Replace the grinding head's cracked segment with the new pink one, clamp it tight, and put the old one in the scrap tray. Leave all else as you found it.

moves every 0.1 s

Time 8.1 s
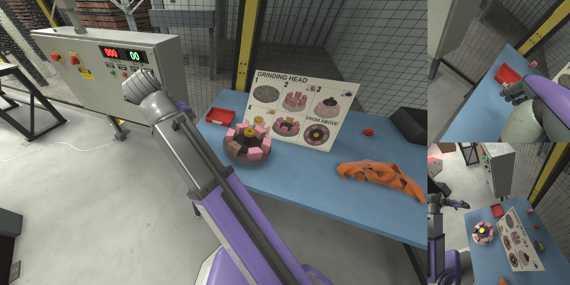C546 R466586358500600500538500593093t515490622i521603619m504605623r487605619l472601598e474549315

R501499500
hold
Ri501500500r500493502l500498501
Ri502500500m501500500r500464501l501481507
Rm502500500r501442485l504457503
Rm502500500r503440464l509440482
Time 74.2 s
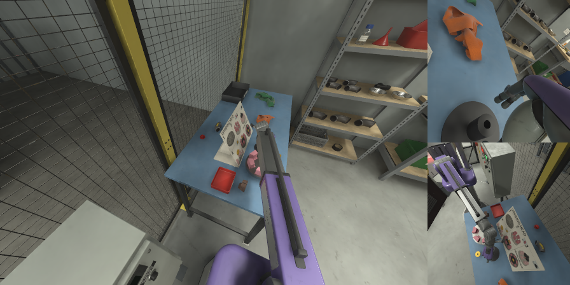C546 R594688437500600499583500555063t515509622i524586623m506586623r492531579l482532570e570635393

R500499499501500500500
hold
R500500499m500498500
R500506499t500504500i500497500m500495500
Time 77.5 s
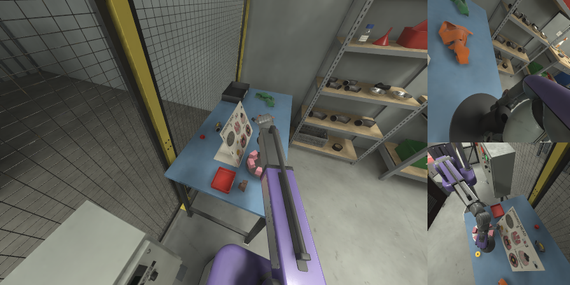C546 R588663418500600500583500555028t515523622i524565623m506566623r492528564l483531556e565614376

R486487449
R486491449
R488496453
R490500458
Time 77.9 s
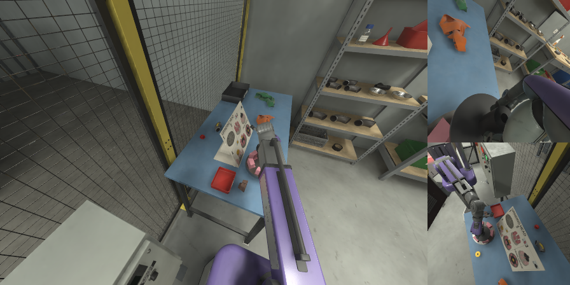C546 R582661398500600501583499555028t515523622i524565623m506566623r492528564l483531556e560612356

R493504468
R496506480
R498503491
hold
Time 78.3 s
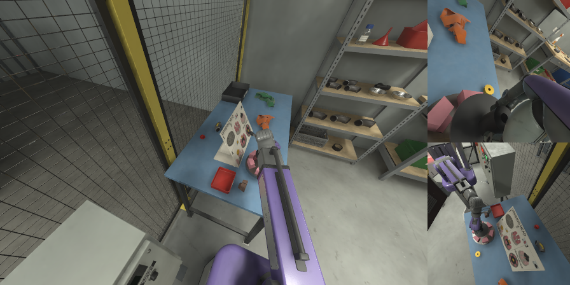C546 R580664390500600500583500555028t515523622i524565623m506566623r492528564l483531556e557614346

R500497498
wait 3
R501496498
hold
hold
R500496498
hold
hold
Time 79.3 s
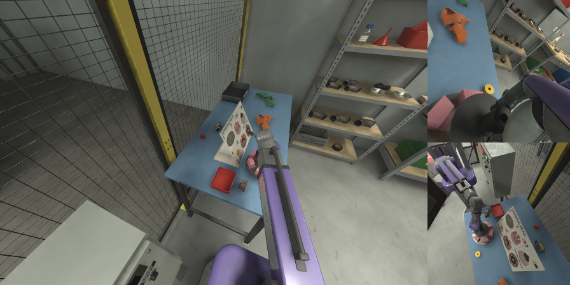C546 R580664390500600500583500555028t515523622i524565623m506566623r492528564l483531556e557614346

R501499499
R501502499
R501503499
R501503499
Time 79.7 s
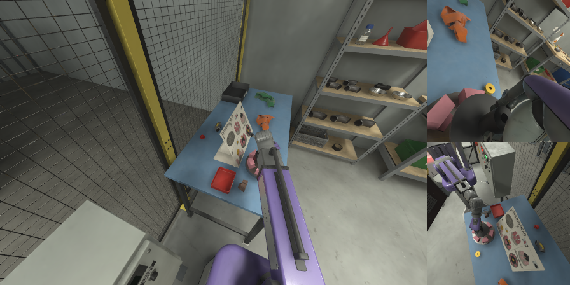C546 R580666390500600500583500555028t515523622i524565623m506566623r492528564l483531556e557616346

R502503499
R502502499
R501501499
R500501498
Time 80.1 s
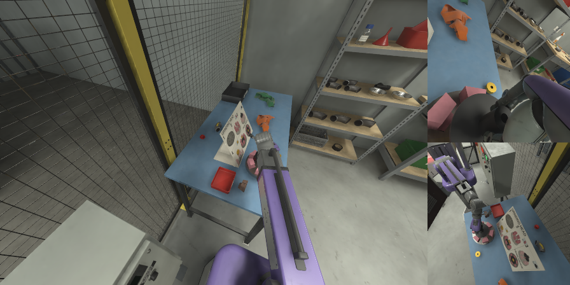C546 R581669391500600500583500555028t515523622i524565623m506566623r492528564l483531556e558618347

R500502498
R500502498
hold
R501497499
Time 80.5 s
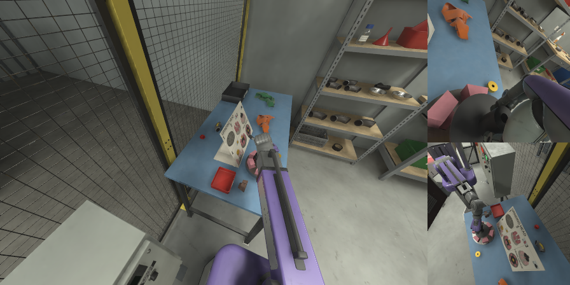C546 R580671391500600500583500555028t515523622i524565623m506566623r492528564l483531556e558620347

hold
hold
R500502498
R500509498
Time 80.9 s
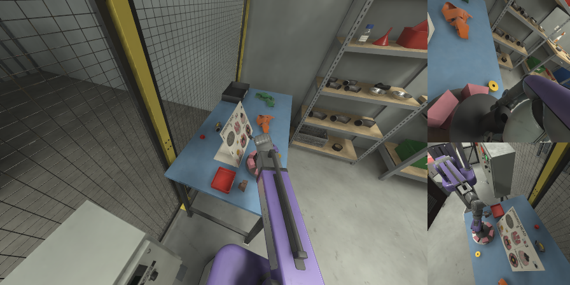C546 R580672391500600500583500555028t515523622i524565623m506566623r492528564l483531556e558621347

R501515498
R501517498
R501516498
R501515499
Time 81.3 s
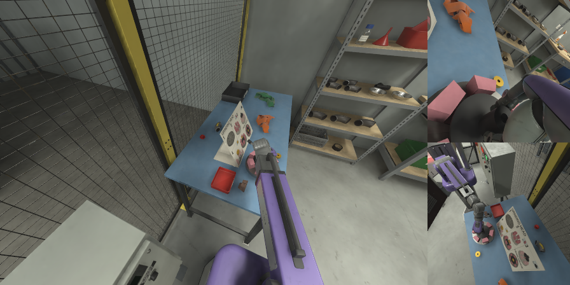C546 R581681391500600500583500555028t515523622i524565623m506566623r492528564l483531556e558627347

R501512499
R501508498
R500505498i498484496
R500504498
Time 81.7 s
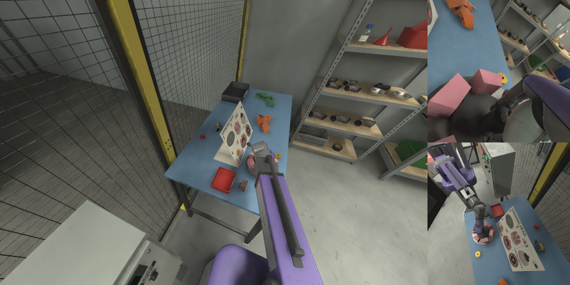C546 R581686391500600500583500555028t515523622i524565623m506566623r492528564l483531556e558632347

hold
R501499499t504532487
hold
Rt503531488i497485496m500483493
R501501498t502524492i498489497m500487495
Rt501508498i499496499m500496498r500500499
R501500499t500499500i501500500m499500500r500500499
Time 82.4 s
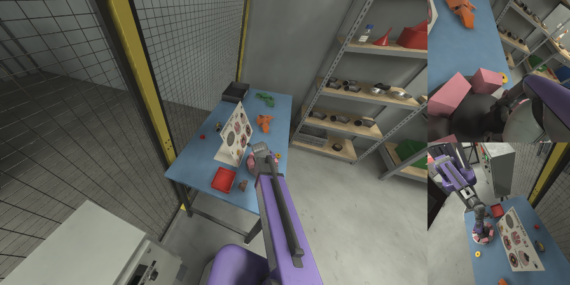C546 R581686391500600500583500555029t515522622i524565623m506566623r492528564l483531556e558633347

Rm499500500r499500500
R500499499i500501500m499501500r499500500
Rt500500499m500501500r500500499
R500498499t500498500i499503500m500503500r500500499
R501489499t500495500i499509500m500508500r500500503l500500503
R501478499t500494500i499511499m500510499r500499505l500500509
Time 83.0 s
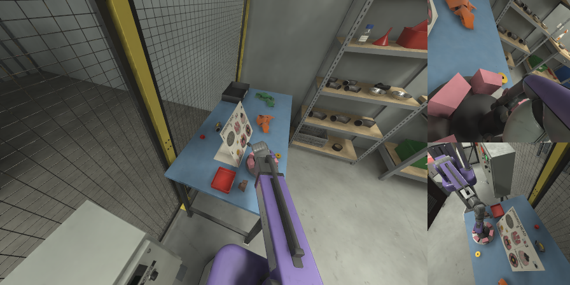C546 R581684391500600500583500555037t515518622i524570623m506571623r492528565l483531557e558631347

R501471499t500493500i500511500m500510500r500502508l500500507
R502469499500499500500t500492500i500510500m501510500r500501506l500501509
R507474503500495500500t500492500i500509500m501509500
R514481508500490500500t500496500r499501503l500501505
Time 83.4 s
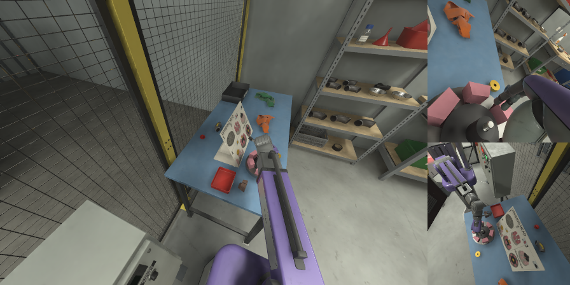C546 R582673391500600500581500558060t515509622i524584623m506584623r492529574l482531567e559622347

R526490516500482500500r499501503
R535496522500474500500l500501502
R540503524500468500500r500501502l500501502
R541508525501464500500
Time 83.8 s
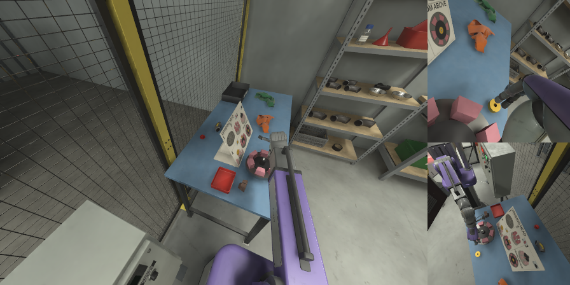C546 R594671400500600498556501583064t515508622i524586623m507587623r491531577l482532569e576620351

R540514524501462501500
R538518523501462501500
R535524521502463500500
R532530519502463500500
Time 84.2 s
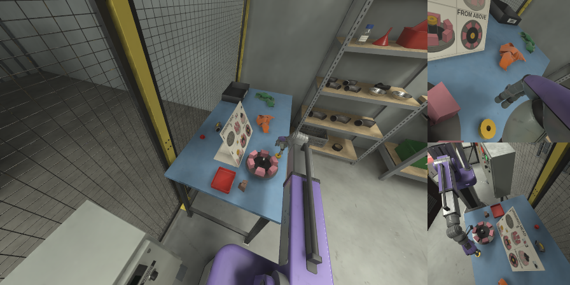C546 R610679411500600499503501600064t515508622i524587623m507587623r491531578l481532570e603627360

R525534514501468501500
R518535509501474501500
R509530504501482501500
R504521501500488500500
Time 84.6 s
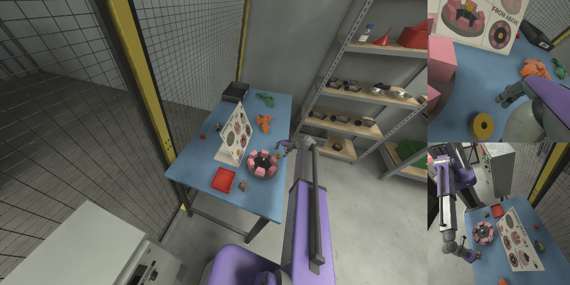C546 R618693415500600500464500593064t515508622i524587623m507587623r491531578l481532570e620639369

R501510500
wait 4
R500499499
hold
hold
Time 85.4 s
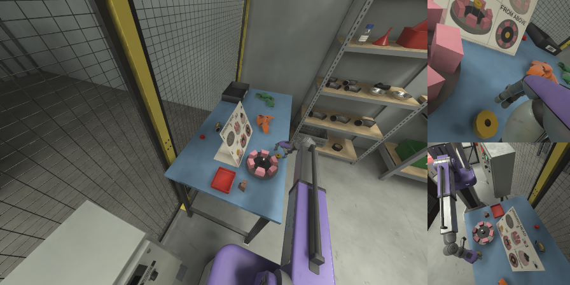C546 R618696416500600500460500591064t515508622i524587623m507587623r491531578l481532570e621642370

R499506499t500503500i500496500m500496500
R499513499t500507500i500492500m500493500
R500515499t500510500i500490500m500490500
R500513499t500510500i500489500m500489500
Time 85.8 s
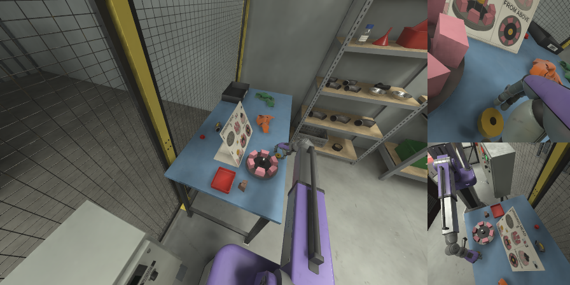C546 R618701416500600500460500591051t515514622i524579623m507580623r491531578l481532570e621646370

R500507499t500507500i500489500m500489500
Rt500505500
Rt500494500i500499500m500499500
Rt501505498i499496499m499496498r500500498l501500499
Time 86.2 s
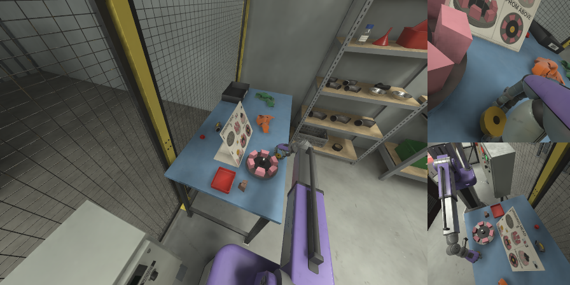C546 R618703416500600500460500591040t515517622i524572623m507572624r491531578l481532570e621648370

Rt501515496i499492498m499492497r500499496l502499496
Rt502521495i499488498m499489496r500499496
Rr500499496l502499496
Rt501522494i498485497m500486496r500499496l502500496
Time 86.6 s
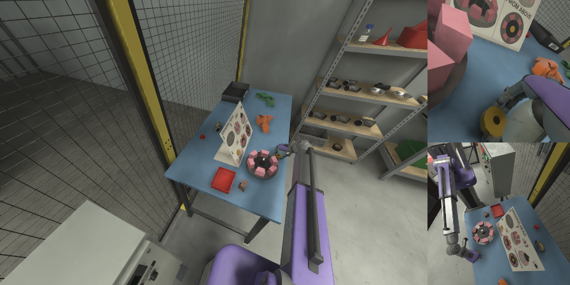C546 R618703416500600500460500591037t515519621i524571623m506570622r492530574l483531566e621648370

Rt501515497i499489498m500490498r500499496l501500496
R500497498500499500500m500491498r500499496l501499496
R500489498500498500500r500499496l500499496
R499478498500495500500r500499496
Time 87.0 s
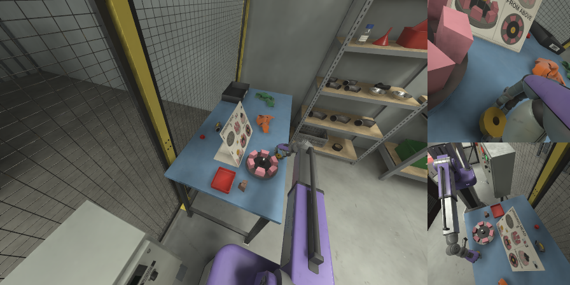C546 R618701416500600500458501591037t515518622i524570623m506569623r492529570l484530560e621646370

R495466496500486500500t501517496r500499496
R490459493500476500500t501518496r500500496l501501498
R484458488500469501500t501520495i498488498m500490497r500500496
R478461484500465501500t501523494i498487498m500489496l500501499
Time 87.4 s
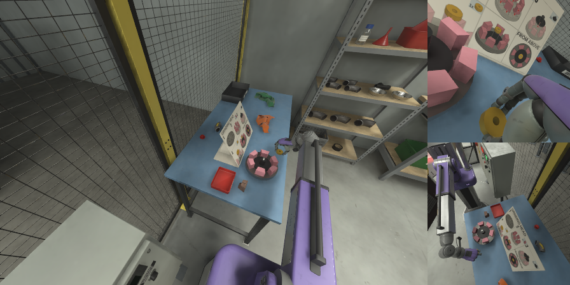C546 R614686413501600500432501573037t515518622i524570623m506569623r492528566l484531557e623633373

R474466482500464501500t501524493i498487497m500488496r500500497
R472471481500463501500
R470476479499463501500
R469479478499463500500
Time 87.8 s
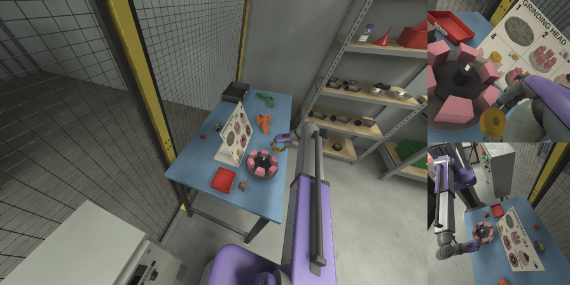C546 R602674405500600501404500528036t514518622i524569623m506569623r492528564l483531556e619623377

R466481477499463500500
R464483476499464501500
R464489476499468501500
R468495478499474500500
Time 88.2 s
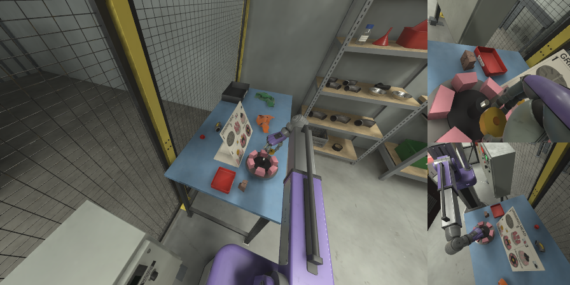C546 R587668395500600501403501477036t514518622i524569623m506569623r492528564l483531556e604617381

R477500483499482500500
R485504489499489501500t503524494
R493504495499494501500
R498501498
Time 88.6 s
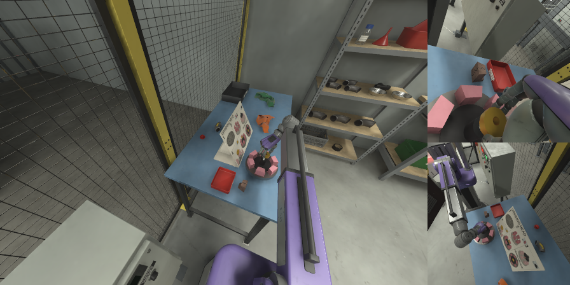C546 R580669390500600500409500459036t515518622i524569623m506569623r492528564l483531556e596619381

hold
hold
R500501498
R498503498
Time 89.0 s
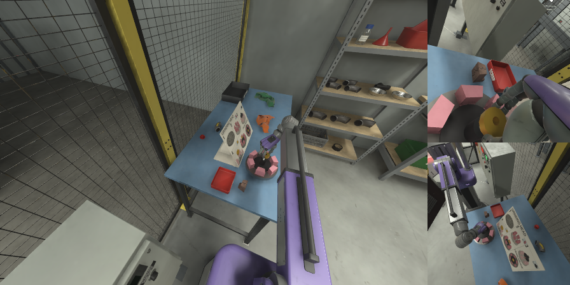C546 R580670390500600500409500458036t515518622i524569623m506569623r492528564l483531556e596619381

R498503498
R498502498
R499503498
R500503499
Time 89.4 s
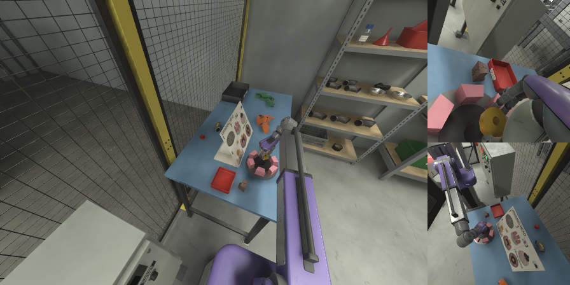C546 R579672390500600500409500458036t515518622i524569623m506569623r492528564l483531556e595621381

R500503499
R500503499
R500502498
hold
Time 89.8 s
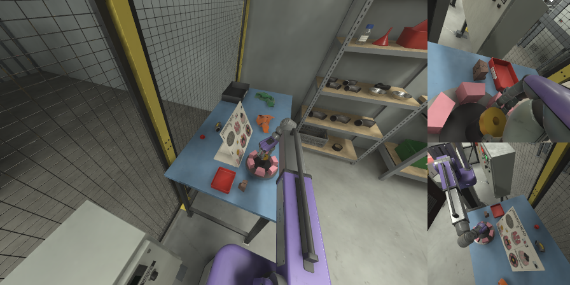C546 R579674390500600500409500458036t515518622i524569623m506569623r492528564l483531556e595623381

hold
hold
R502499499
R503501499
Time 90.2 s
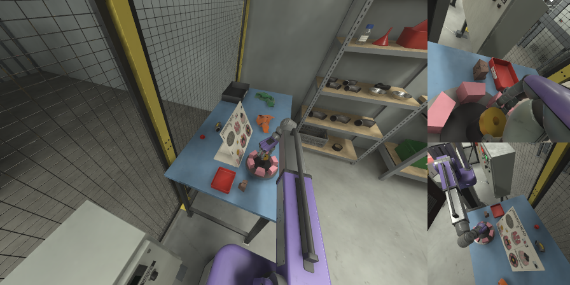C546 R579674390500600500409500458036t515518622i524569623m506569623r492528564l483531556e595623381

R503502499
R503502499500501500500
R503500499500508500500
R503500499500515500500
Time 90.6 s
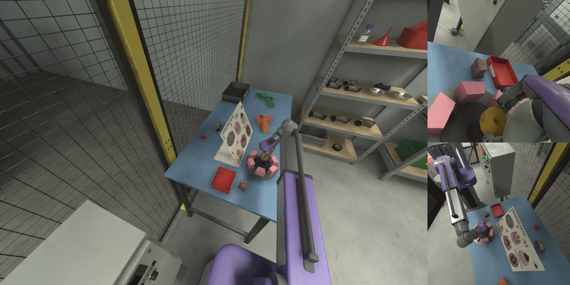C546 R580675390500600500406500465036t514519622i524571623m506570623r492528564l483531556e597624380

R503500499500520500500
R503500499500525499500
R503500499500538499500t504521494i498485497m499485495
R502500498501550500500
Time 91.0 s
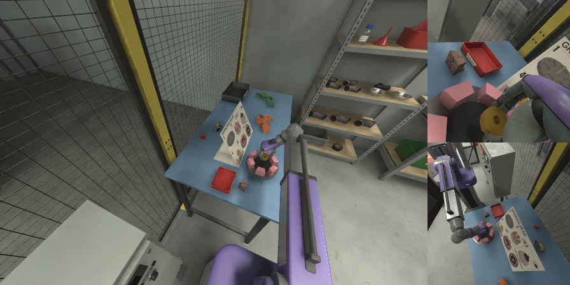C546 R580675391500600499401500511036t515520622i524571623m506571623r492528564l483531556e599623370

R502500498501556500500
R502500498500557500500
R502500498500557499500
R502500497501552499500
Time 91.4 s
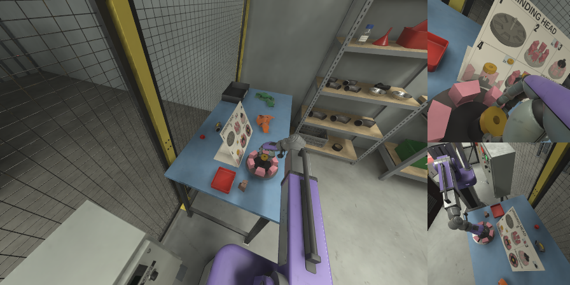C546 R580675391500600499441501581036t515520622i524571623m506570623r492528564l483531556e592623350

R502500497502533500500
R501500497501512500500
hold
hold
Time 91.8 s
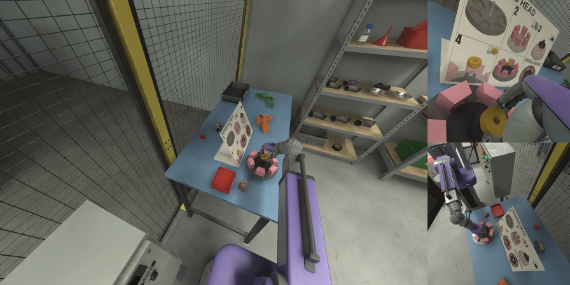C546 R580675391499600500458500591036t515520622i524571623m506570623r492528564l483531556e587623343

R504498492t502516496i499488498m500489496
R507497488t501506499i500496499m500496499r500500499
R513497493t500498500i500499500m500499500r500500501
R520497499r499500500
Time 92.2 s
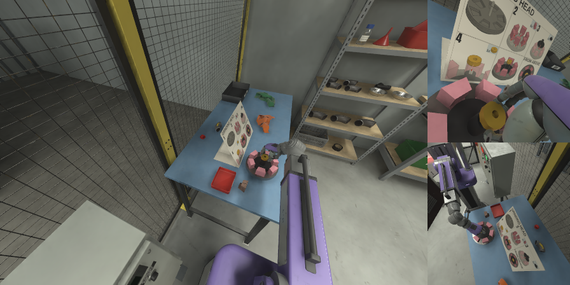C546 R582674389499600500458500591039t516524621i525580623m506577624r492528564l483531556e589623341

R527498496t499494501i498493500m500495499r500500499
R527499488t500496500i498491499m500499499r500500499
R514500479t500495500i499491499m500503499
R497499473m500504500
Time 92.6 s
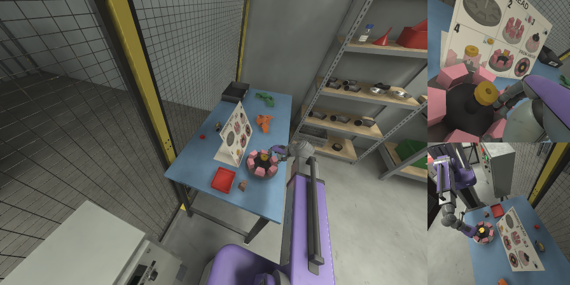C546 R591674384500600500459500591043t515516621i522575623m506573623r492528565l483531557e596623339

R485499478t500498500
R478499485
R478500490t500501500i502505501
R477500491i502507501
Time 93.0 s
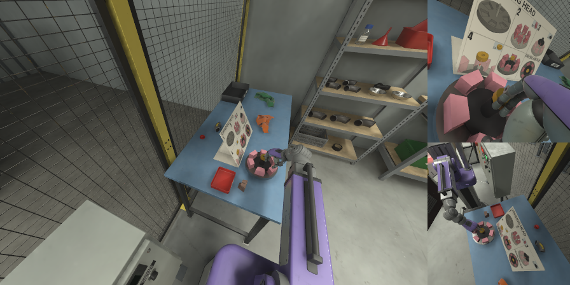C546 R583674378500600500459500591041t515516622i524574623m505569622r492528565l483531557e589623332

R474500499i501506501m501508501
R473501509i500502500m501510502
R487501520m501513502
R503501526m500514503
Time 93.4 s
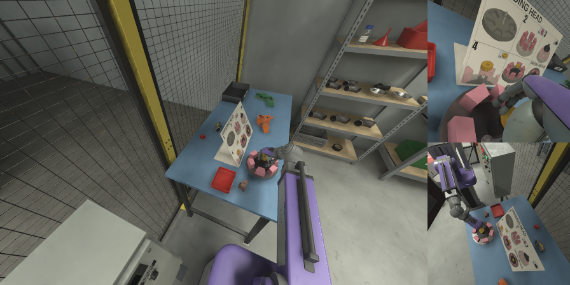C546 R575674383500600500458500591044t515516621i524577623m508574622r492528565l483531557e583623334

R516501522m499512502
R523500514m498505501
R524499509m497498500
R524499508m498494500
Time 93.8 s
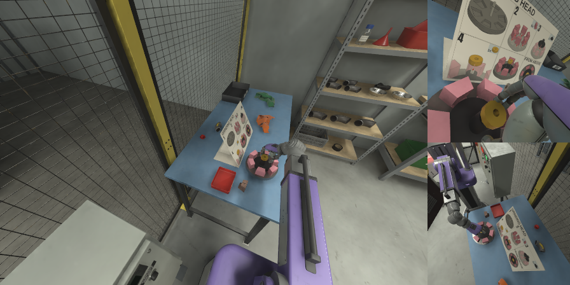C546 R583674389499600500458500591053t515516621i526584623m505584624r492528565l483531557e589623341

R526500500i497492500m499493499
R527500490i497490500m500494499
R514499479i498488500
R498499473i500488500m501498500
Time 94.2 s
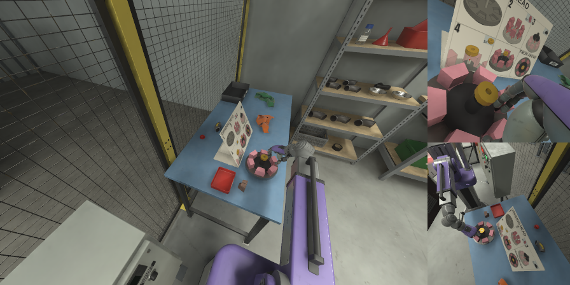C546 R591674384500600500458500591045t515516621i521576623m505577623r492528565l483531557e596623339

R485499478i501494500
R479500486i501498500
R479500490i501503501
R477500491i501505500
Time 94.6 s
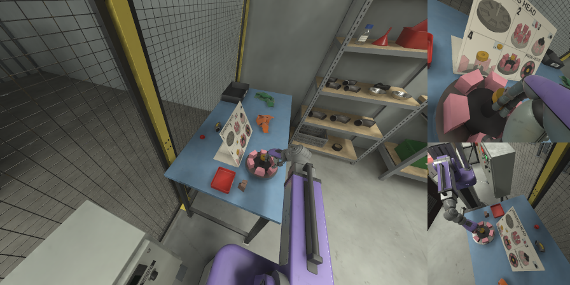C546 R583674378500600500459500591039t515516621i523572623m505569622r492528565l483531557e589623332

R474500498i501505500m501508501
R474500509i501504500m501510502
R487501520m501513502
R503501526m500514503
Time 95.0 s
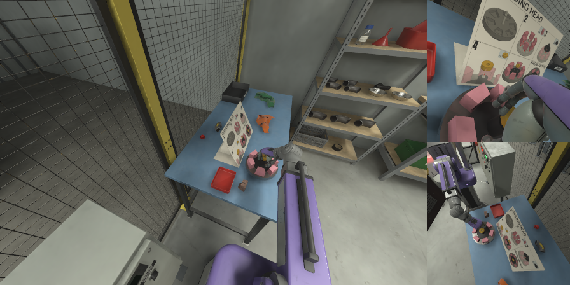C546 R575674383500600500458500591044t515516621i524576623m508573622r492528565l483531557e583623334

R516501522m499513503
R524501515m499506501
R524500510m498498500
R524499508m498495500
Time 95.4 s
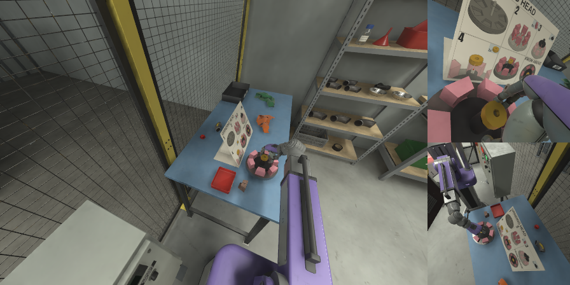C546 R583675389499600500458500591053t515516621i526584623m506584624r492528565l483531557e589623341

R527499500i497493500m498493500
R528499490i497490500m500494499
R514499479i498487500m500495499
R498499474i499488499
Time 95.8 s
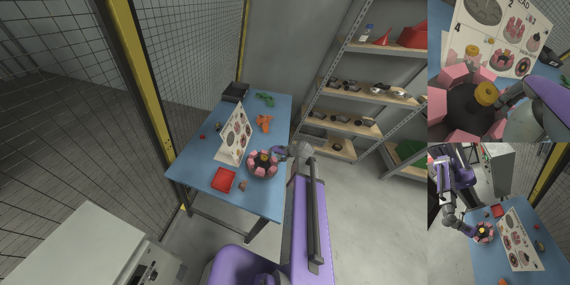C546 R591675384500600500459500591045t515516621i521576623m505577623r492528565l483531557e595624339

R486499478m500499500
R479499486
R478500489i502502500
R478500491i502505501
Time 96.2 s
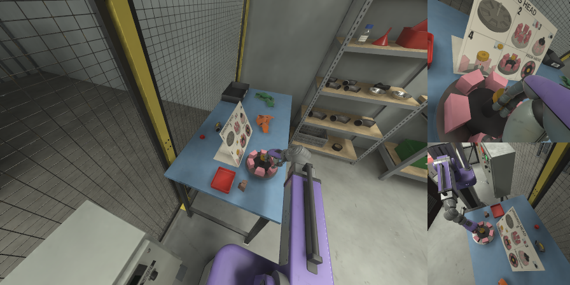C546 R583675378500600500459500591039t515516621i523571622m504569622r492528565l483531557e589624332

R475500499i501505501m501508501
R474500509i501505501m502510502
R487501520m502513502
R503501526m501514503
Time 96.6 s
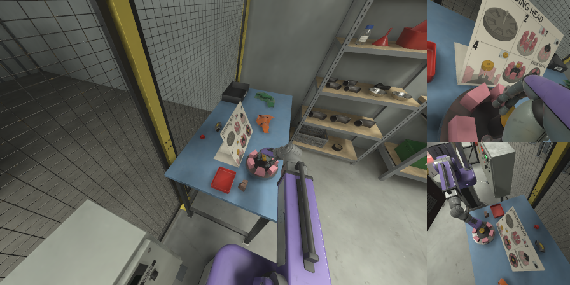C546 R575675383500600500458500591044t515516622i524576623m508574622r492528565l483531557e583623334

R516501522m500512502
R522501515m498505501
R514501511m498498500
R503501510m498495500
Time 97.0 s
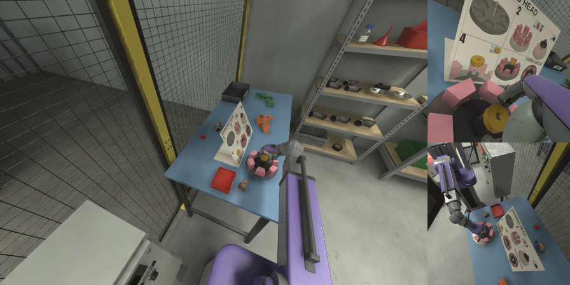C546 R580675388499600500458500591051t515516621i525580623m507584624r492528565l483531557e587624341

R499500506i498497500m499493500
R500499502m499494499r500500501
Ri499500500m500497499r500501506l500500502
Rt500501500i500501500l500500509
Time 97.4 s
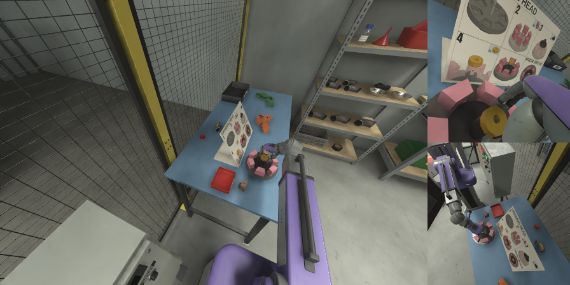C546 R580676390500600500458500591046t515516621i523577623m506577623r492529568l483531558e587624343

R501499498r499502509l499500507
R503499494r499502508l499501507
R506498491r499502505l500501505
R513498498r500501503l500501506
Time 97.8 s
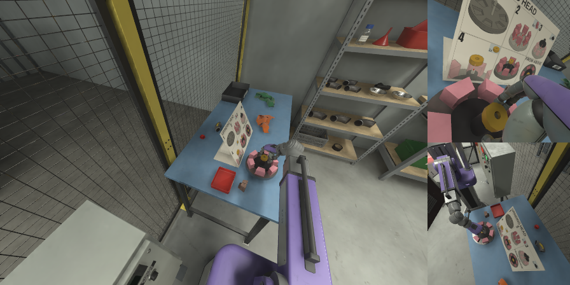C546 R581676389500600500458500591049t515517621i524581623m506580623r491531576l482531566e588624341

R520499504i500496500
R527499500i499493499m500497499
R530499490i499491500
R516499478
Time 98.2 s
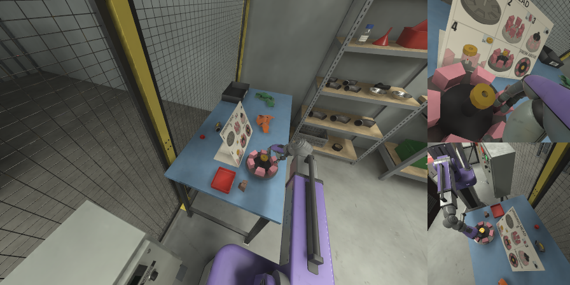C546 R592675387499600500458500591045t515517621i523576623m506577622r492531578l482532570e596624342

R498499471
R484499476i500501500
R478499485i501503500
R476500489i501505500
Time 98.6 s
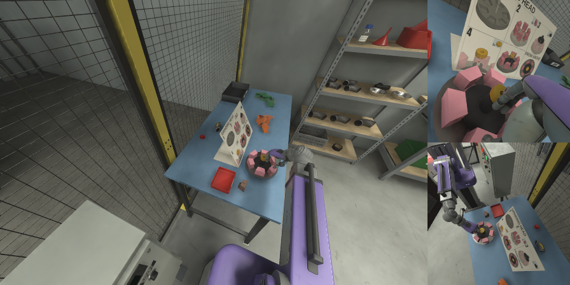C546 R587675379500600500458500591042t515517621i523572623m506575622r492531578l482532570e591624332

R475500491i501507500m501502501
R471500499m502507502
R471500510i500501500m502509502
R486500522i500499500m501511502
